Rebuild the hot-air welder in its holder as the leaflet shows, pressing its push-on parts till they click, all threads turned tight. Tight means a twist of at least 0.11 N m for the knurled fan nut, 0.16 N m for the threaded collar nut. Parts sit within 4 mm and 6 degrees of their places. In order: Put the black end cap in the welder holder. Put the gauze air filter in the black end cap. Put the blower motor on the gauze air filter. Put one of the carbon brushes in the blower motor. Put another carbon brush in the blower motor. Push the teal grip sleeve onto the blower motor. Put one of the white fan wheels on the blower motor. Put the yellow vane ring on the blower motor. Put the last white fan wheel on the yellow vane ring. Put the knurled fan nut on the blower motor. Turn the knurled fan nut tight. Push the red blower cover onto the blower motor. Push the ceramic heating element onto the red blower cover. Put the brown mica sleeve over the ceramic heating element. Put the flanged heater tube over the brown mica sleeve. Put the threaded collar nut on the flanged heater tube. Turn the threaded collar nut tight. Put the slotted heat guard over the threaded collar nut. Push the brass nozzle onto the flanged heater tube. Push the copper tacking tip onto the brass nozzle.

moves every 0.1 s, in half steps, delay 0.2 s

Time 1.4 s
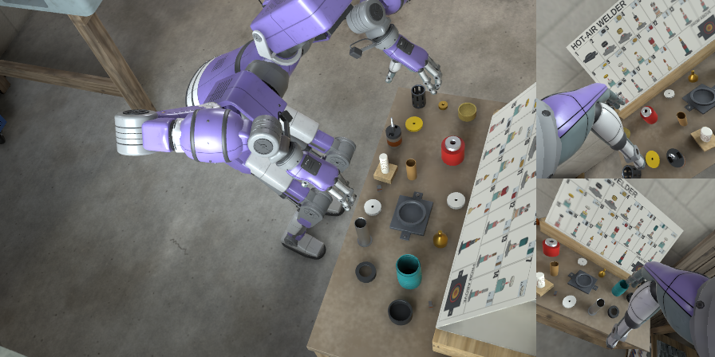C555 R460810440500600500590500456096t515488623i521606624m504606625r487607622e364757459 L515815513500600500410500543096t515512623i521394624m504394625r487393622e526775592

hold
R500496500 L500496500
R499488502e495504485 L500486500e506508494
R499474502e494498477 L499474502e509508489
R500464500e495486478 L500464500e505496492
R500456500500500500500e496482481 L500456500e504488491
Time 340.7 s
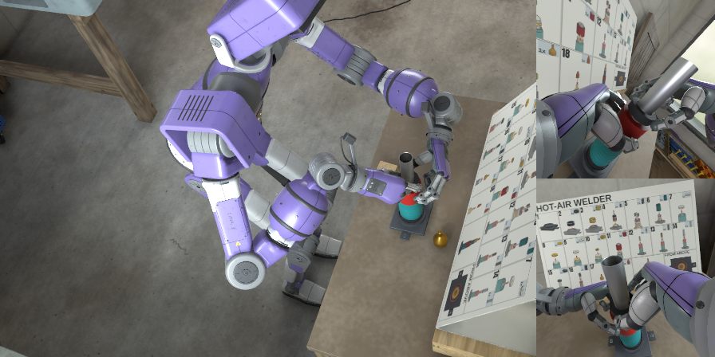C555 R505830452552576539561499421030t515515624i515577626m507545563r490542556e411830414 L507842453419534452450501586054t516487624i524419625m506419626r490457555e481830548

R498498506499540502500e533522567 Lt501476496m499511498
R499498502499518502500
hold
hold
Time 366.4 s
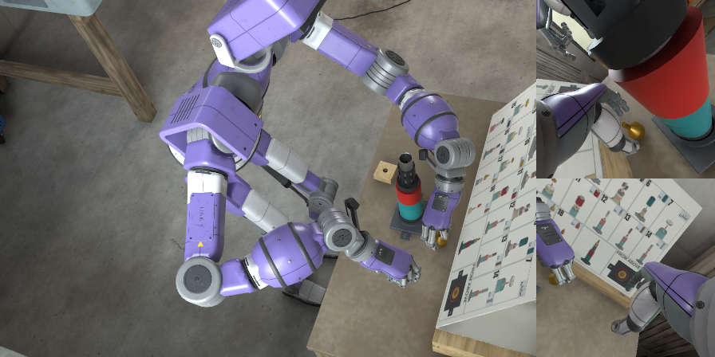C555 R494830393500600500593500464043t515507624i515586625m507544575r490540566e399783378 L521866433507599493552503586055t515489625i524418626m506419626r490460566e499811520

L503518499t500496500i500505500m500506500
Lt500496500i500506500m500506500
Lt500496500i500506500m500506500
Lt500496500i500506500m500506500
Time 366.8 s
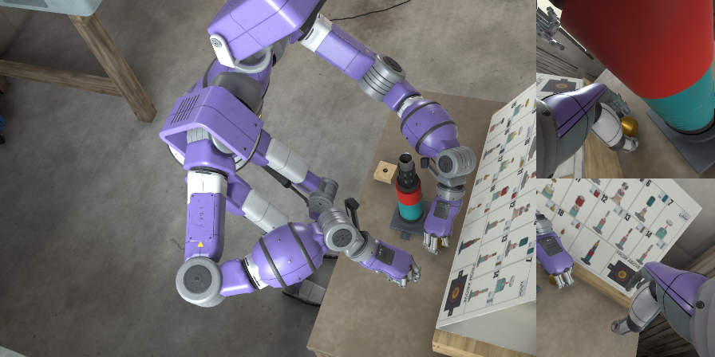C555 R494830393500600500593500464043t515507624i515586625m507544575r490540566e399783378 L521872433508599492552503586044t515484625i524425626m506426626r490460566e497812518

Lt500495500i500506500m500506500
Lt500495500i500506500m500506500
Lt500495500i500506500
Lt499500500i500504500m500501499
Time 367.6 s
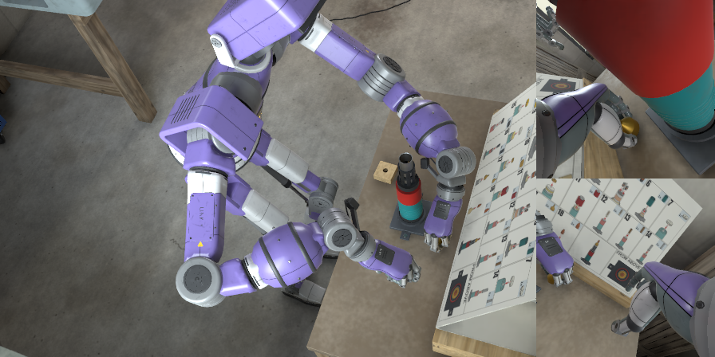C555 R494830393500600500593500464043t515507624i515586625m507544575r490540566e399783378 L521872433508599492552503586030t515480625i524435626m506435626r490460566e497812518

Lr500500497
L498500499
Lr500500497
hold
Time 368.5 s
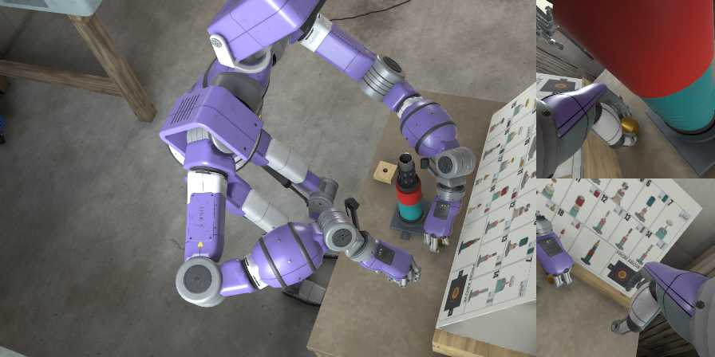C555 R494830393500600500593500464043t515507624i515586625m507544575r490540566e399783378 L521872432508599492552503586029t516478624i524434625m506435625r490458557e497812518

hold
L500482500
L500462500500498500500
L502436501500494500500
L501416503500492500500
L499396502500490500500i499508498r500499500e530470524
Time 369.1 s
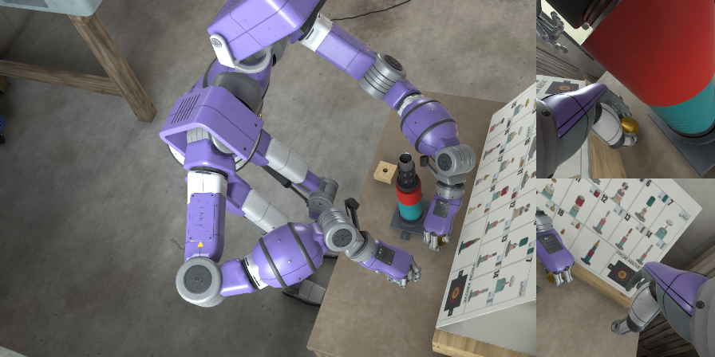C555 R494830393500600500593500464043t515507624i515586625m507544575r490540566e399783378 L521866432508599493551502586029t516478624i524434625m506435626r490458556e499811521

L498386503502488501500t501482496m500509497
L497384505501486503500t501480495i498509497m500510496
L494380506499484502500t501479495i498510497
L492384509500484500500
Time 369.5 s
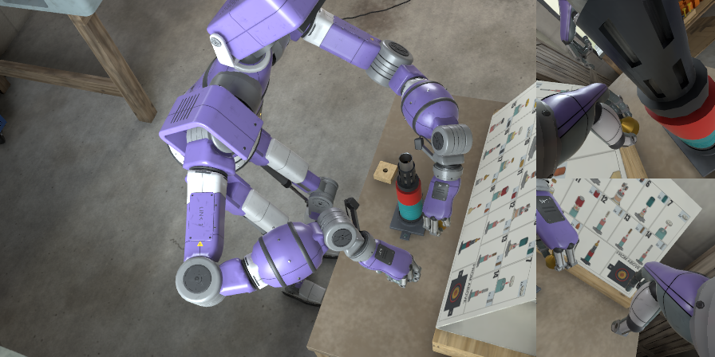C555 R494830393500600500593500464043t515507624i515586625m507544575r490540566e399782378 L521843433509599493543502590028t516478624i524435625m506435626r490457556e505804525

L491382511500482500500
L486388517502484501500
L480390523502486501500
L473410535500486500500
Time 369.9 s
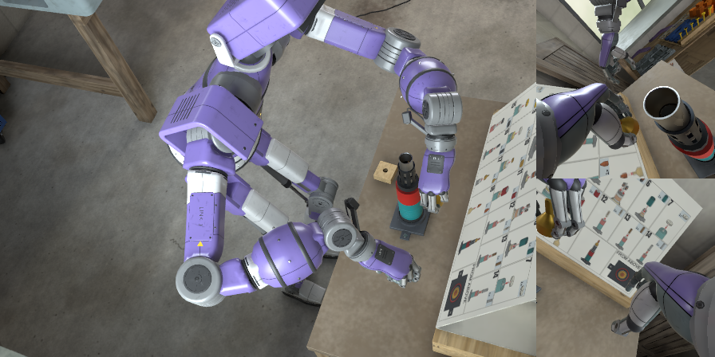C555 R494830393500600500593500464043t515507624i515586625m507544575r490540566e399783378 L519818435510599494531503595028t515478624i524435625m507435625r490457556e511796527

L466432545500488500500
L461454549501492503500
L460468551501494503500
L467482540502496501500
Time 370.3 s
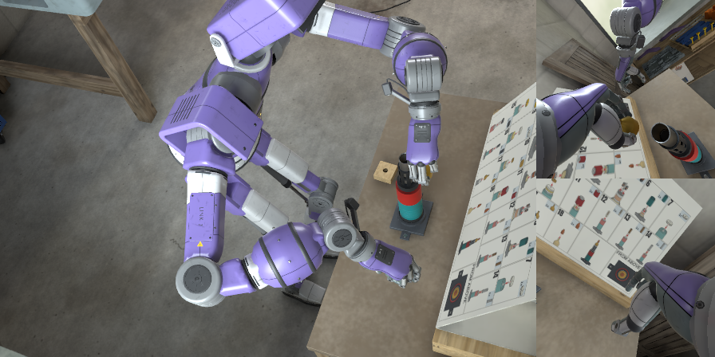C555 R494830393500600500593500464043t515507624i515586625m507544575r490540566e399782378 L513800444510599495522503598028t515478624i524435625m507435625r490457556e513791532

L478490526
L488496516
L493498507500500500500
hold
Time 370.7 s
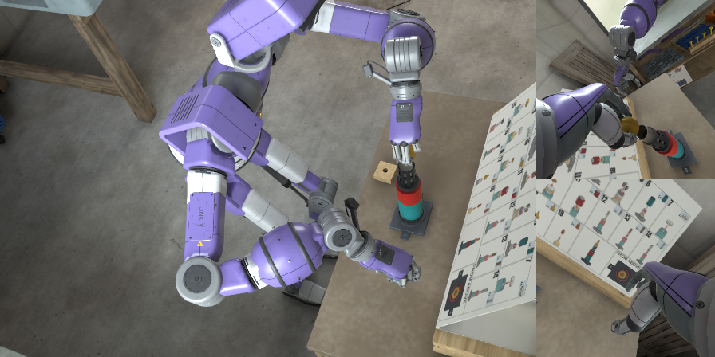C555 R493830393500600500593500464043t515507624i515586625m507544575r490540566e399782378 L506796451510599496519502598028t515478624i524435625m507435625r490457556e514792536

Lt503479495
L500500500
hold
hold
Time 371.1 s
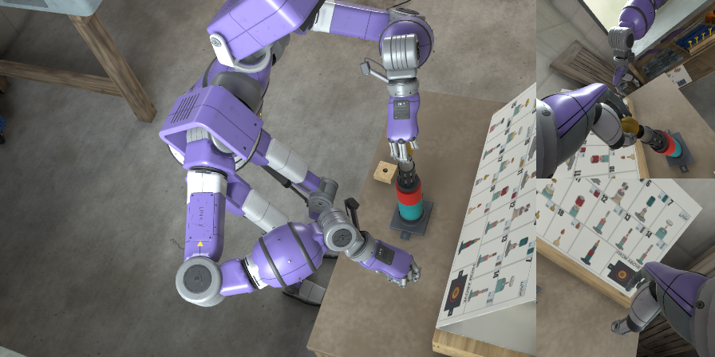C555 R494830393500600500593500464043t515507624i515586625m507544575r490540566e399782378 L506796452510599496519502598028t515478624i524435625m507435625r490457556e514792536

hold
hold
L500514500
L499528502499500502500
L499528502
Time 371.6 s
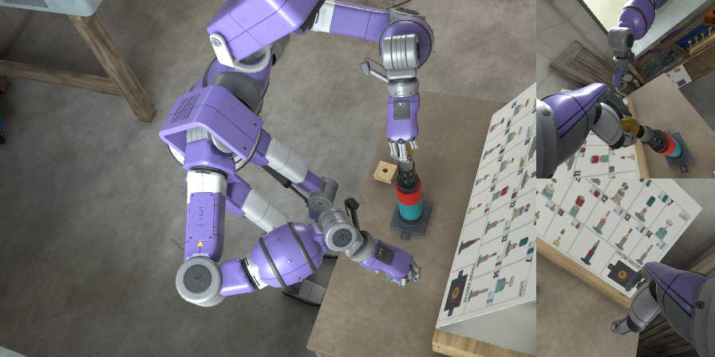C555 R494830393500600500593500464043t515507624i515586625m507544575r490540566e399782378 L506797452510599496519502598028t516478624i524435625m507435625r490457556e514792537

L500522500
L500516500
L500514500
hold
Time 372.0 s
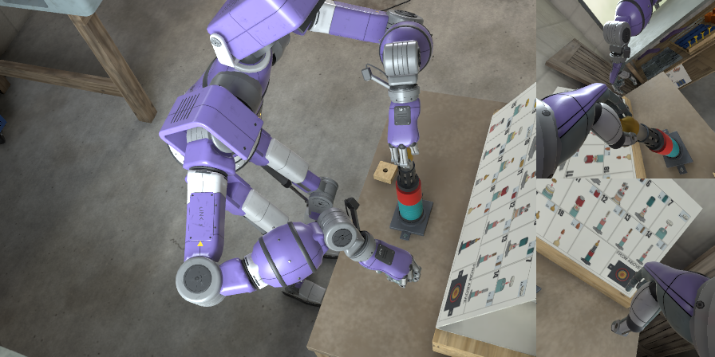C555 R494830393500600500593500464043t515507624i515586625m507544575r490540566e399783378 L506802452509599495519503598028t516478624i524435625m507435625r490457556e512796539

hold
hold
Lt502470490i498514496m499514495
L500500500500498500500t503464487i498517495m499517493
Lt503463486i497518494m499519493
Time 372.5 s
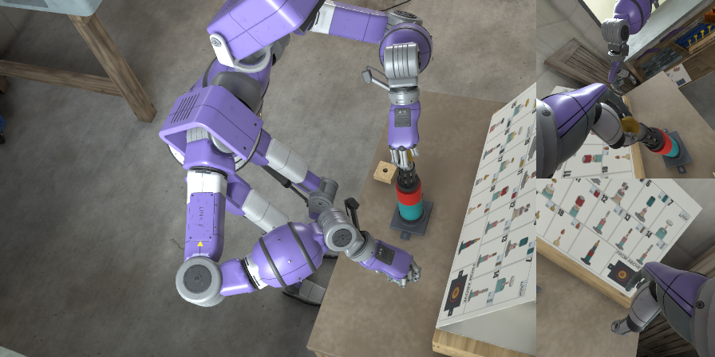C555 R494830393500600500593500464043t515507624i515586625m507544575r490540566e399782378 L506803452509599495519503598028t516478624i524435625m507435625r490457556e512796539

Lm499519492
hold
L500502500
L500510500
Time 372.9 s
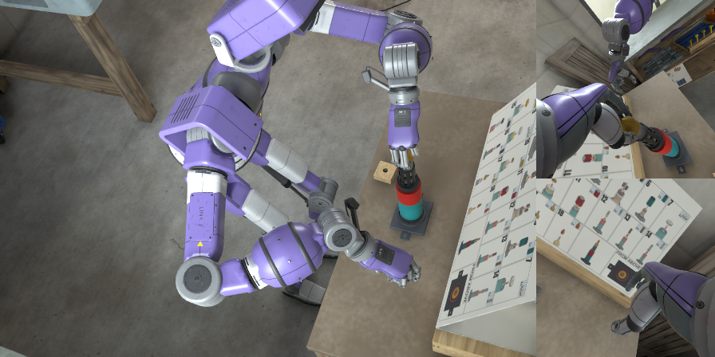C555 R494830393500600500593500464043t515507624i515586625m507544575r490540566e399782378 L506803452509599495518503598027t517477624i524435625m506435626r490457556e512796539

L500518500500502500500
L500524500
L500526500
L500528500e498508511
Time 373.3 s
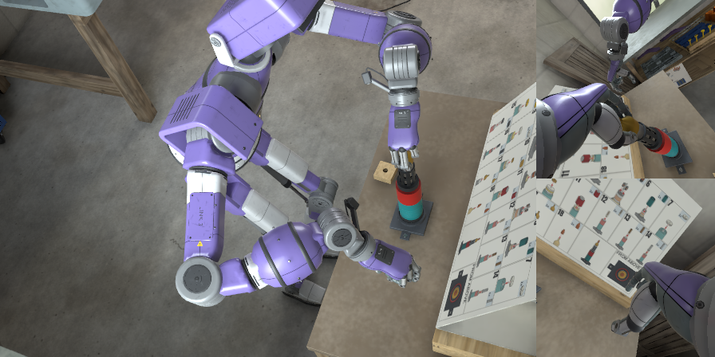C555 R493830393500600500593500464043t515507624i515586625m507544575r490540566e399782378 L506805452509599495519503598027t517477624i524435625m506435626r490457556e511798540

L500530500
L502524501
hold
L500516500
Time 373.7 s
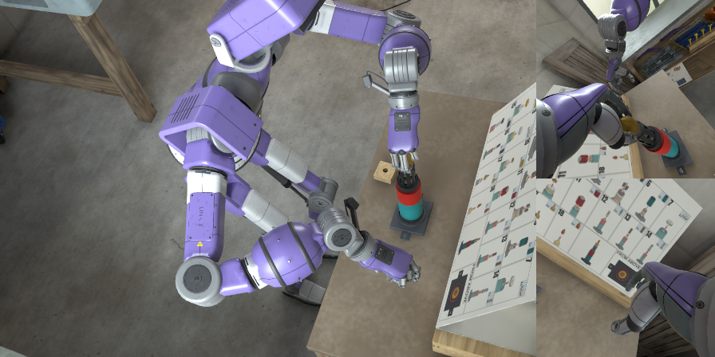C555 R493830393500600500593500464043t515507624i515586625m507544575r490540566e399783378 L506807452510599494519504598027t516477624i524435625m506436625r490457556e511798541

L500510500
hold
hold
hold
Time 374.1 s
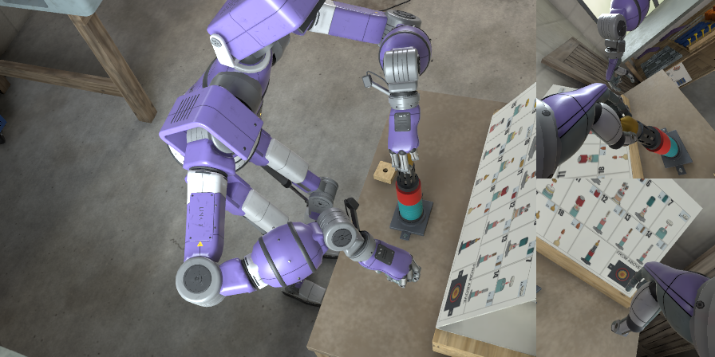C555 R493830393500600500593500464043t515507624i515586625m507544575r490540566e399783378 L506807452510599495519503598027t516477624i524435625m506436625r490457556e512798541

L500508500t501480495i499509497m500510496
L502506501502498501500t501500500i500501500m500501500
Lt500501500i500499500m500499500
L500506500t500501500i500498500m500498500
Lt500501500i500497500m500498500
L500500500t500502500i500497500m500498500
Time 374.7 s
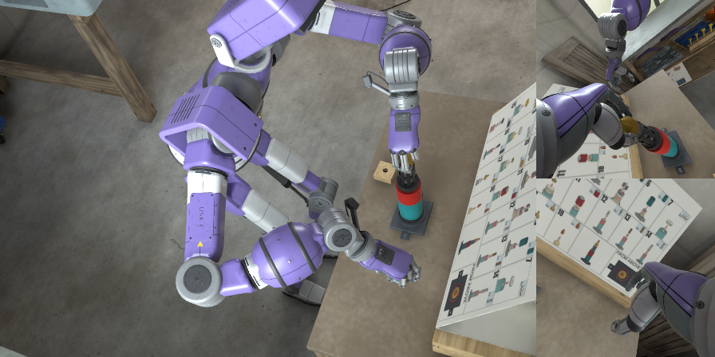C555 R493830393500600500593500464043t515507624i515586625m507544575r490540566e399783378 L506807452509599495518503598031t516480625i524434625m506434626r490457556e512798541

L499484502t499506499i500492500m500490499r500502504
L498464503t499507500i500490500m500488500r500501505
L498446506500496500500t499504500r500501505
L501434513502490501500t499500500m500496500r500501505
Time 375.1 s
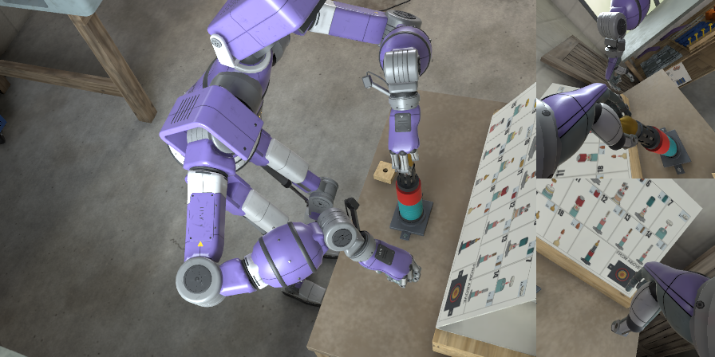C555 R494830393500600500593500464043t515507624i515586625m507544575r490540566e399783378 L505805452509599495518503598041t516484624i524428625m506428625r490458558e512796540

L509428534501480503500r500501505
L519434560501472503500r500501504
L533458585501466503500
L542480605500460504500
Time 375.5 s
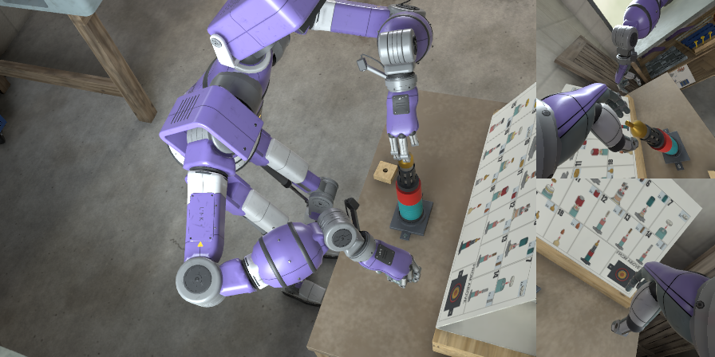C555 R494830393500600500593500464043t515507624i515586625m507544575r490540566e399783378 L507791458509600497507503600049t515485624i524422625m506421625r490459564e516788542

L547504611500454504500
L550516611500452504500
L556522605498452506500
L565524602498450506500
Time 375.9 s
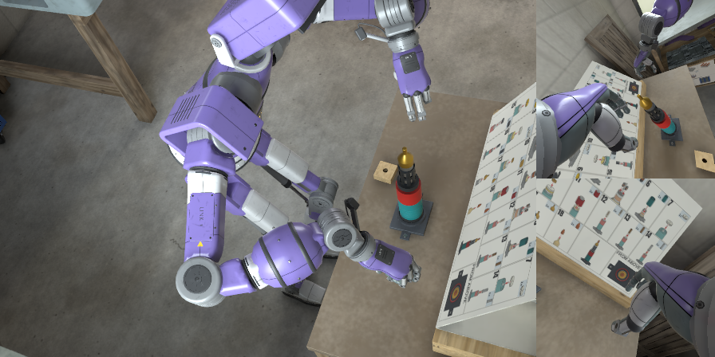C555 R494830393500600500593500464043t515507624i515586625m507544575r490540566e399783378 L516788480507600498476504597048t515485624i524422625m506421625r490460566e512789565

L577526595498452503500
L585526586499456502500
L594526575499458502500
L603526566499464502500
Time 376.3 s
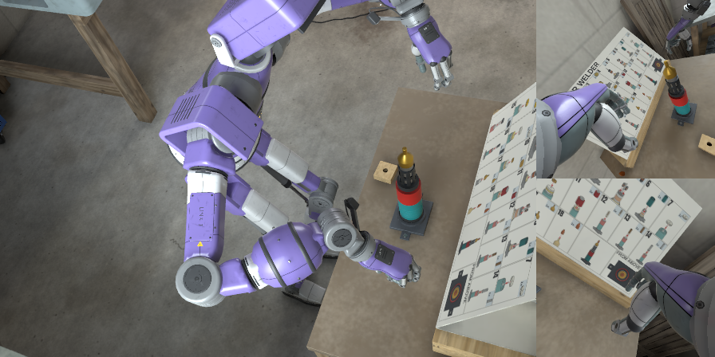C555 R494830393500600500593500464043t515507624i515586625m507544575r490540566e399783378 L531793502504600498443504582048t515485624i524422625m506421625r490460566e503789584

L607526555499476502500
L610532547500484500500
L601552539
L591574532
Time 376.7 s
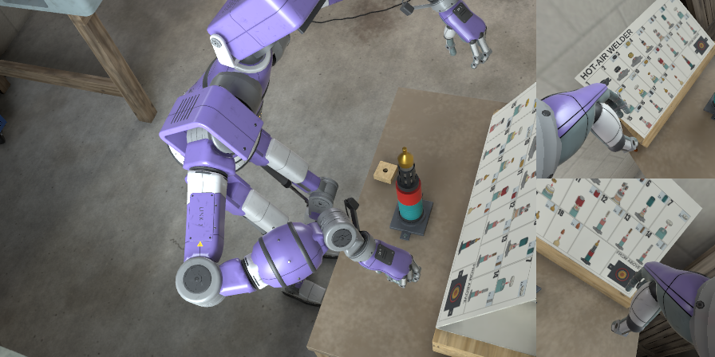C555 R493830393500600500593500464043t515507624i515586625m507544575r490540566e399783378 L553799516502600497425503567048t515485624i524422625m506421625r490460566e500789587

L572592525
L557606518
L543614511
L532620506
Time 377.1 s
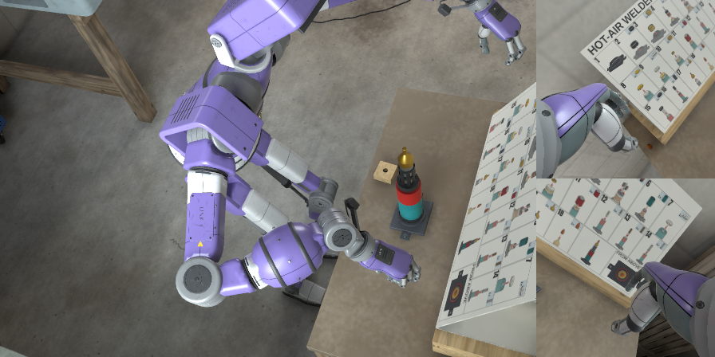C555 R494830393500600500593500464043t515507624i515586625m507544575r490540566e399783378 L571816523502600497424503565048t515485624i524422625m506421625r490460566e499795585

L524622503
L516618501
L508608498
L505590496
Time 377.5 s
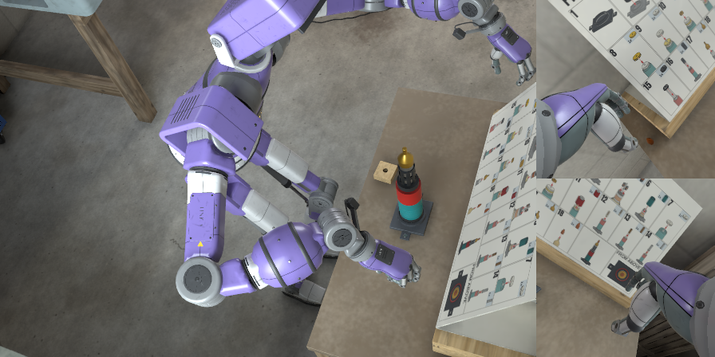C555 R494830393500600500593500464043t515507624i515586625m507544575r490540566e399783378 L578841525502600497424503565048t515485624i524422625m506421625r490460566e497803581

L500568496
L500544496
L501526498
L501512498
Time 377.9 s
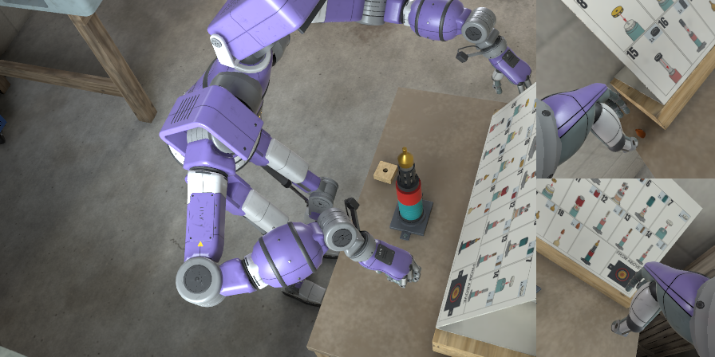C555 R494830393500600500593500464043t515507624i515586625m507544575r490540566e399783378 L579858525503600497424504565048t515485624i524422625m506421625r490460566e495808577

L500504500
hold
hold
hold
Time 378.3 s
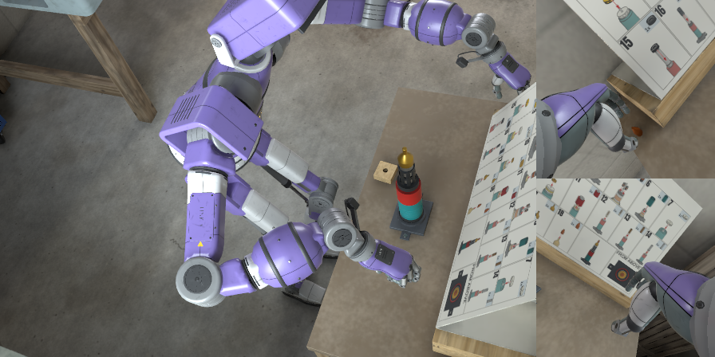C555 R494830393500600500593500464043t515507624i515586625m507544575r490540566e399783378 L579861524503600497424504565048t515485624i524422625m506421625r490460566e495809576

hold
L501516498t500495500i500505500m500505500
L503532499
L501544498i500505500m500505500
L502546497t500496500i500505500m500505500
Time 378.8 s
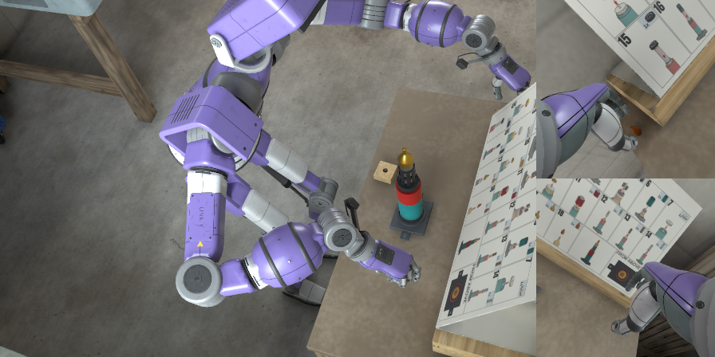C555 R494830393500600500593500464043t515507624i515586625m507544575r490540566e399783378 L580864524503600497424504565042t515482624i524426625m506425625r490460566e495810575

L501534498i500505500m500505500
L500520500t500496500i500505500m500505500
L500508500t500496500i500505500m500505500
Lt500496500i500505500m500505500
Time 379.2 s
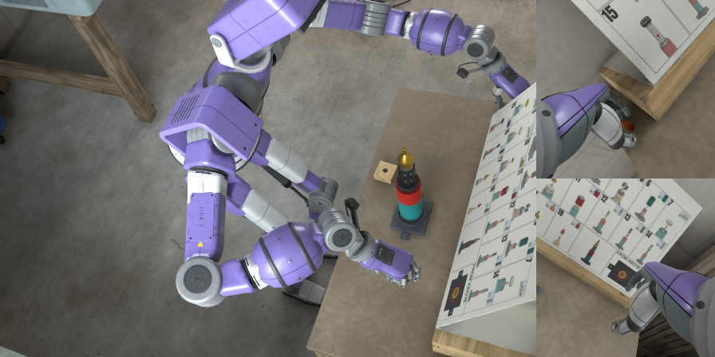C555 R494830393500600500593500464043t515507624i515586625m507544575r490540566e399783378 L580872524503600497424504565032t515478624i524432625m506431625r490460566e495812572

Lt500496500i500505500m500505500
Lt500496500i500505500m500505500
Lt500496500i500505500m500505500
Lt500496500i500505500m500505500
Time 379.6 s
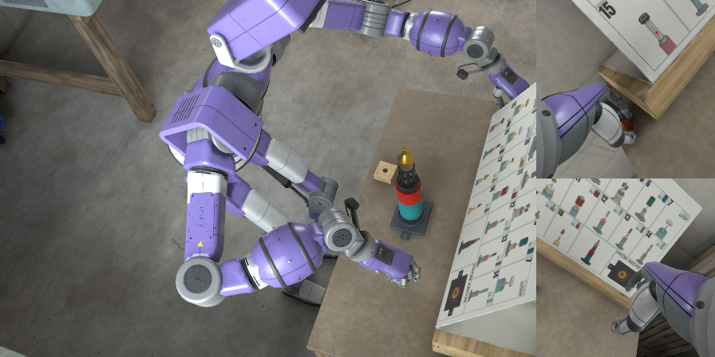C555 R494830393500600500593500464043t515507624i515586625m507544575r490540566e399783378 L580872524503600497424504565021t515473624i524438625m506437625r490460566e495812572

Lt500496500i500505500m500505500
Lt500496500i500505500m500505500
Lt500495500i500505500m500505500
Lt500499500i499502500m500501500
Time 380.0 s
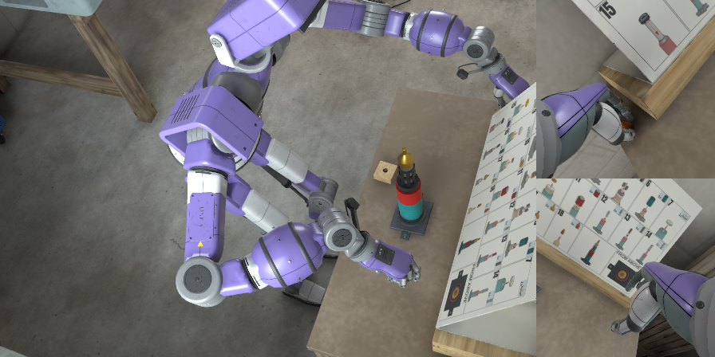C555 R494830393500600500593500464043t515507624i515586625m507544575r490540566e399783378 L580872524503600497424504565012t515469624i524443626m506443626r490460566e495812572

Lt500494498i499503498m500502498
Lt501489496i498504497m500504497r500500497
Lt501486496i499506498m500506497
Li499506498
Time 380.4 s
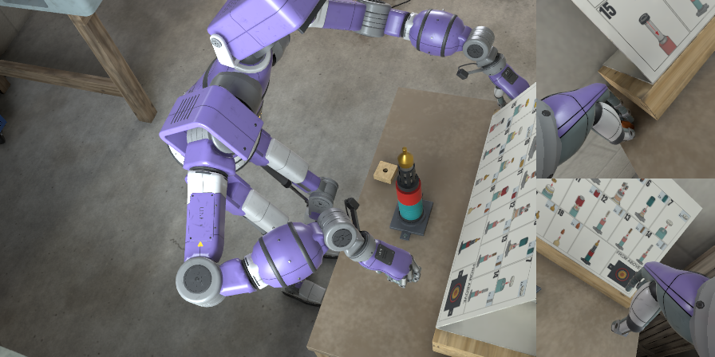C555 R494830393500600500593500464043t515507624i515586625m507544575r490540566e399783378 L580872524503600497424504565010t515468624i524444625m506443625r490460565e495812572

Lr500500497
hold
L500496500i498506498r500500497
L500482500
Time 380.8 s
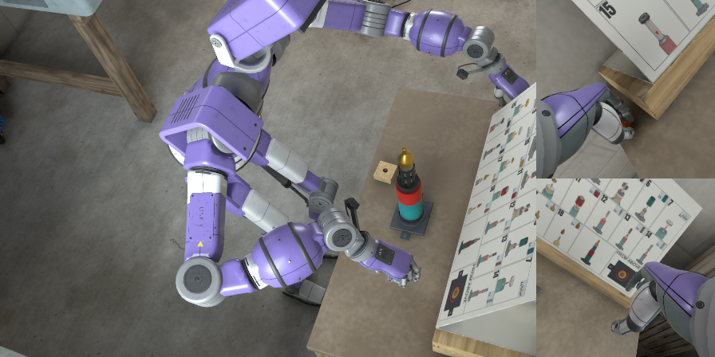C555 R494830393500600500593500464043t515507624i515586625m507544575r490540566e399783378 L580872524503600497424504565008t516467624i524445625m506443625r490459561e495812572

L500460500r500499497
L498430499500504500500
L497408498500506500500
L497388498500508500500r500499498
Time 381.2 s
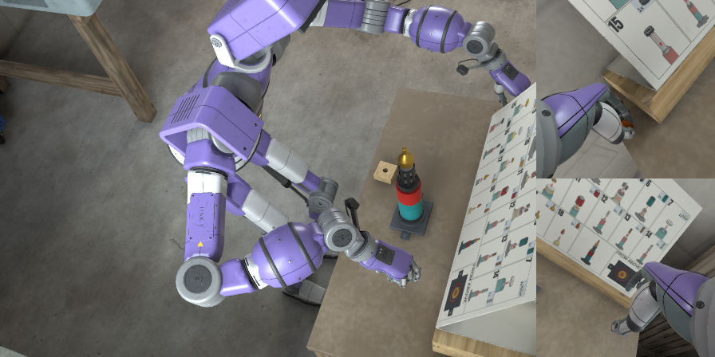C555 R494830393500600500593500464043t515507624i515586625m507544575r490540566e399783378 L580864524503600498425504566008t516467624i524445625m506443625r490459558e495810575

L491378496499510502500e516454531
L484378495499510502500
L480378494499512502500
L473380490500512500500
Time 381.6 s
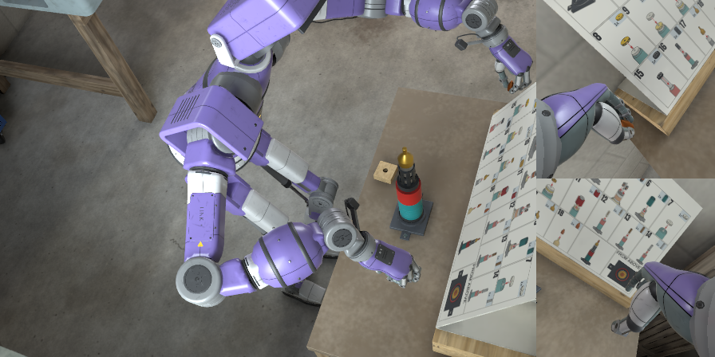C555 R494830393500600500593500464043t515507624i515586625m507544575r490540566e399783378 L578838523503600497429504571008t516467624i524445625m506443625r490458556e498801581

L462382485500512500500
L448388481499514502500
L432398476499514502500
L415420466499516502500
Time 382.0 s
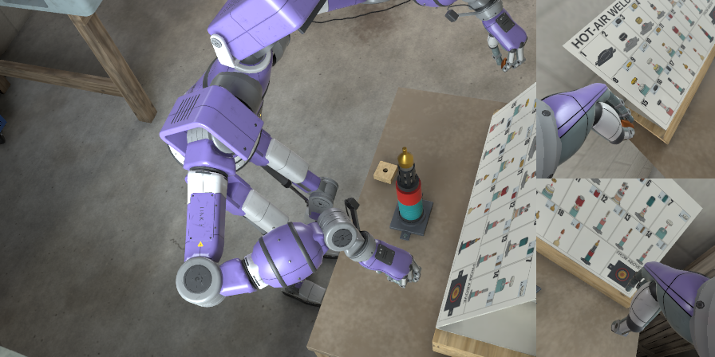C555 R494830393500600500593500464043t515507624i515586625m507544575r490540566e399783378 L570813520503600497436505577008t516467624i524445625m506443625r490458556e500793585

L402440461499516502500
L394462453501514503500
L391474447501514503500
L395480435499516502500
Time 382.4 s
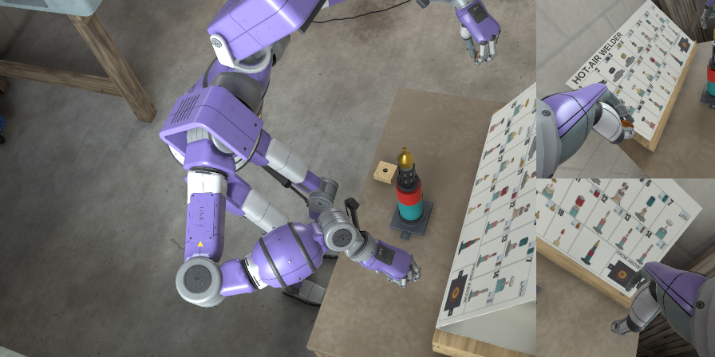C555 R494830393500600500593500464043t515507624i515586625m507544575r490540566e399783378 L549800512503600497445504583008t516467624i524445625m506443625r490458556e500790588

L401480425499516502500
L410480414499514502500
L421480404499514502500
L431480396501514503500
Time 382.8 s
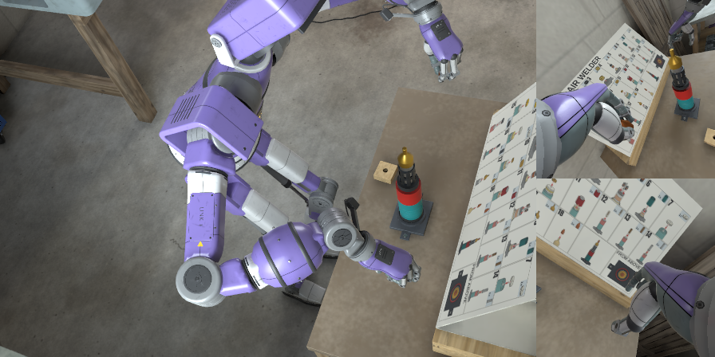C555 R494830393500600500593500464043t515507624i515586625m507544575r490540566e399783378 L528795497503600496454505589008t516467624i524445625m506443625r490458556e505791580

L442480394501512503500
L447480387499510502500
L451480388498510499500
L459482400498508499500
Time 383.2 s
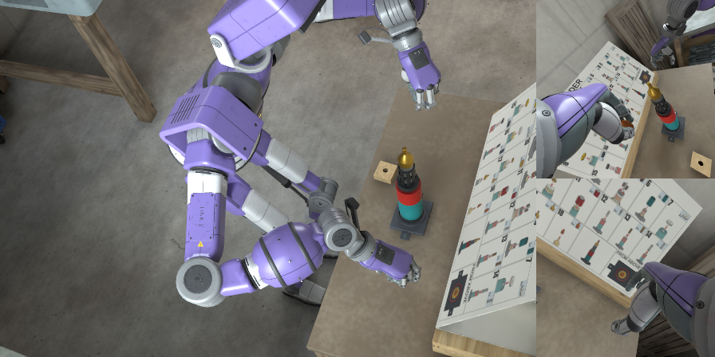C555 R494830393500600500593500464043t515507624i515586625m507544575r490540566e399783378 L515791474501600496462504592008t516467624i524445625m506443625r490458556e514790556

L465486418498506499500
L476490442
L486494463499502502500
L492496478
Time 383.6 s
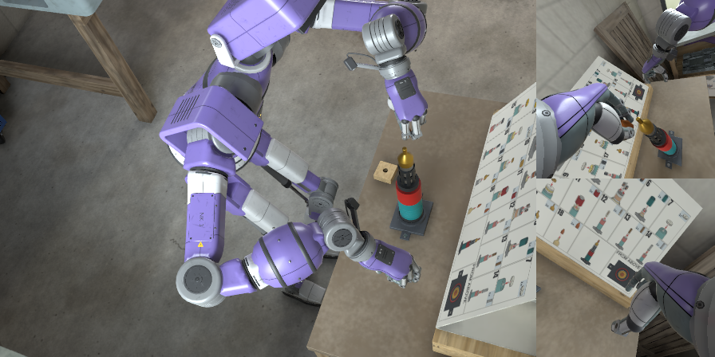C555 R494830393500600500593500464043t515507624i515586625m507544575r490540566e399783378 L507788456502600496466504594008t516467624i524445625m506443625r490458556e516786537

L495498490
Lt500489497m500507497r500499500
hold
hold
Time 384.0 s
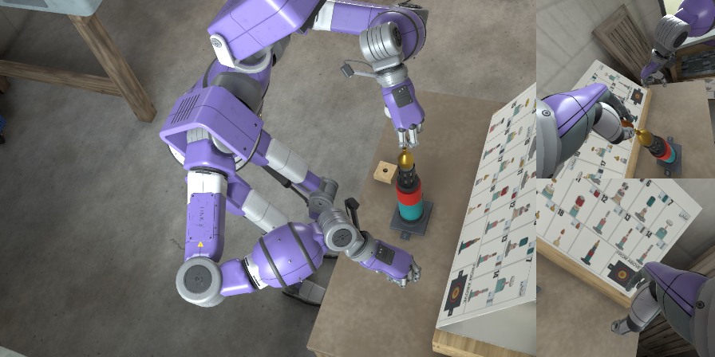C555 R494830393500600500593500464043t515507624i515586625m507544575r490540566e399783378 L506787453501600496467504594008t516467624i524445625m506443625r490457556e516786534

hold
hold
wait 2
L500512500
L499522497501500498500
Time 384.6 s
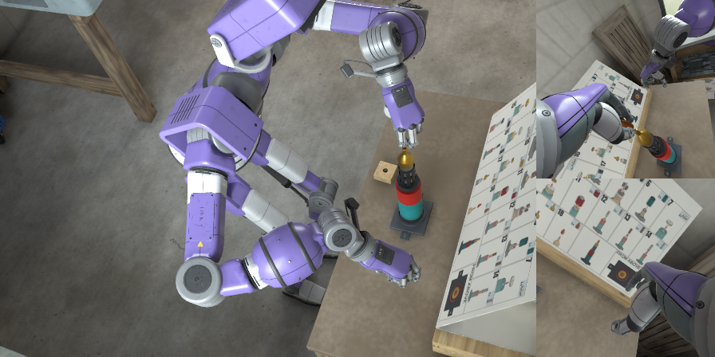C555 R494830393500600500593500464043t515507624i515586625m507544575r490540566e399783378 L506787453501600496467504594008t515468624i524445625m507444625r490457556e516786534

L499522497
L498518499
L500514500
L502510501
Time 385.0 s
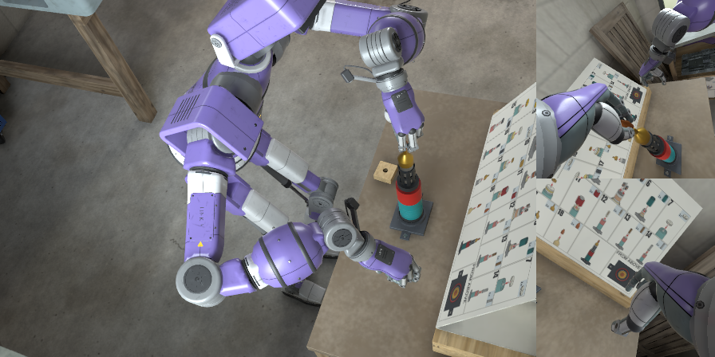C555 R494830393500600500593500464043t515507624i515586625m507544575r490540566e399783378 L506792452502600496467504594008t515468624i524445625m507444625r490457556e515788535

L500506500
Lt500488496i499504498
hold
L500500500
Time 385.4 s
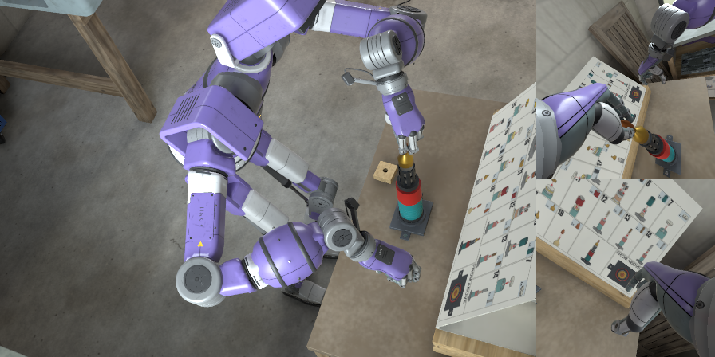C555 R494830393500600500593500464043t515507624i515586625m507544575r490540566e399783378 L506793452502600496467504594008t515468624i524445625m507444625r490457556e515789536

hold
Lt500486496i499506498m499508496
Lt501477491i498511496m499512493
Lt502474490i497512496m499514493
Lt502474489i497512495
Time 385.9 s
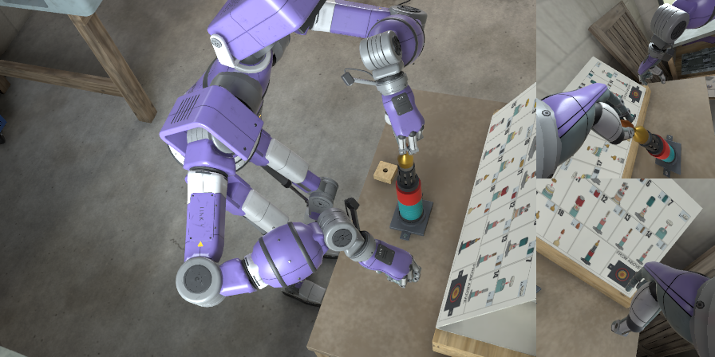C555 R494830393500600500593500464043t515507624i515586625m507544575r490540566e399783378 L506793452502600496467504594008t515467624i524445625m506443625r490457556e515789536

Lm499515492
hold
L500502500
L500508500
